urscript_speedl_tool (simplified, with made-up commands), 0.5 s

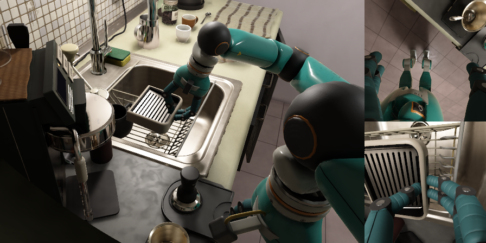R 28 510 644, -28 95 9, 90 30 -31, 4, tips 0 -12 144, 12 8 146, -12 8 146. L 129 382 179, 0 100 0, -25 0 97, 126, tips 0 75 145, 12 -74 147, -12 -74 147. Camera 565, 6 64 76, 100 -9 0

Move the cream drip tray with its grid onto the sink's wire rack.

right: speedl(in_tool([-0.001, 0.013, 0.040, -0.38, 0.01, -0.02]), a=5)
right: rq_move(255)
right: set_thumb([0.000, 0.000, 0.000])
right: set_index([0.000, 0.000, 0.000])
right: set_middle([0.000, 0.000, 0.000])
left: speedl(in_tool([0.000, 0.000, 0.000, 0.00, 0.00, 0.00]), a=5)
left: rq_move(0)
left: set_thumb([0.000, 0.000, 0.000])
left: set_index([0.000, 0.000, 0.000])
left: set_middle([0.000, 0.000, 0.000])
